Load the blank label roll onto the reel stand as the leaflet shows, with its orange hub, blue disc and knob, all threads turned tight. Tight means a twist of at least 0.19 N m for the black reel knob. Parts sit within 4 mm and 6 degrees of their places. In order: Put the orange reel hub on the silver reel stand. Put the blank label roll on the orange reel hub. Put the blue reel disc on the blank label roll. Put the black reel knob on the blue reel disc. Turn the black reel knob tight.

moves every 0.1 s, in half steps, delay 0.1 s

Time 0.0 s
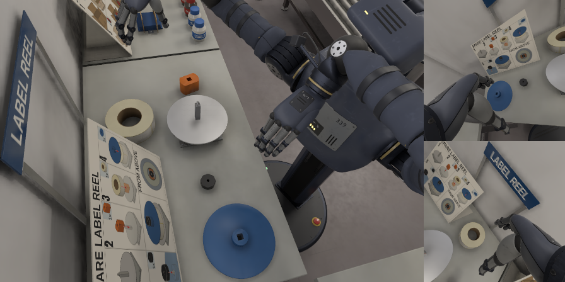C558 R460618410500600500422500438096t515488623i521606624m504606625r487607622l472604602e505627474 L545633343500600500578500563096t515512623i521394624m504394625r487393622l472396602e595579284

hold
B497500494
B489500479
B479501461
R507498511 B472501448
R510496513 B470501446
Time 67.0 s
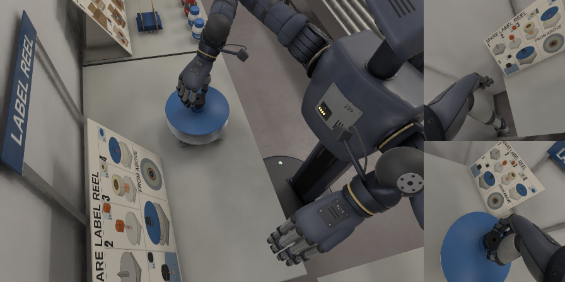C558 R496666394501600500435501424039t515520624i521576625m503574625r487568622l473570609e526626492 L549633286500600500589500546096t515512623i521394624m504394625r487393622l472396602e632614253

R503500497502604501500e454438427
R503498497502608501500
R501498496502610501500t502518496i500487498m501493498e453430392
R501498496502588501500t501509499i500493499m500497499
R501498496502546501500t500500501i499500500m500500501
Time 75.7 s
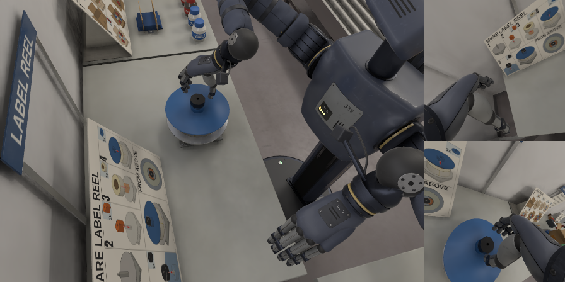C558 R496652390500600501403499526061t514509624i521584626m504585625r487585622l473587610e515604465 L549633286500600500589500546096t515512623i521394624m504394625r487393622l472396602e632614253

R498470472498466499500
R498472472498470499500
R497476476500474500500
R499482483500480500500
R499488489500486500500
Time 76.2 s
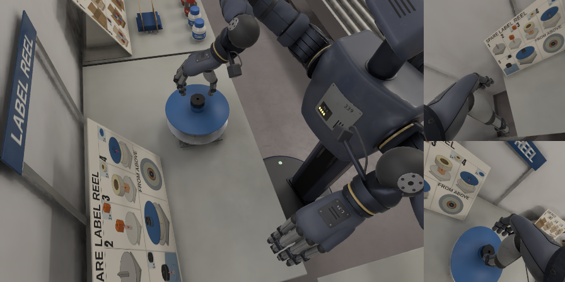C558 R495645384500600501400500500061t515509624i521584626m504585625r487585622l473587610e515603465 L549633286500600500589500546096t515512623i521394624m504394625r487393622l472396602e632614253

hold
hold
R500500500
hold
hold
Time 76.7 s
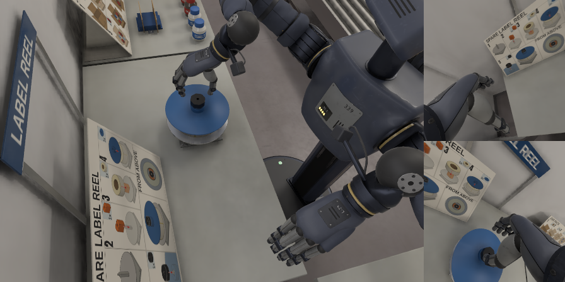C558 R495644383500600501400500494061t515509624i521584626m504585625r487585622l473587610e515603465 L549633286500600500589500546096t515512623i521394624m504394625r487393622l472396602e632614253

hold
hold
hold
hold
hold
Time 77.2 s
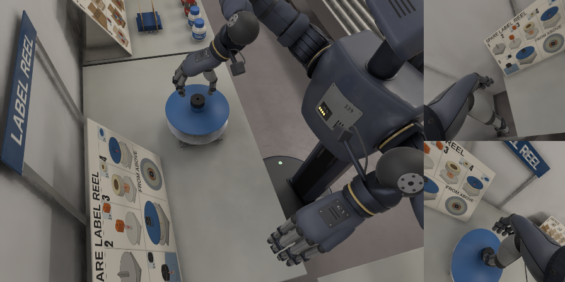C558 R495644382500600501400500494061t515509624i521584626m504585625r487585622l473587610e515603465 L549633286500600500589500546096t515512623i521394624m504394625r487393622l472396602e632614253

done
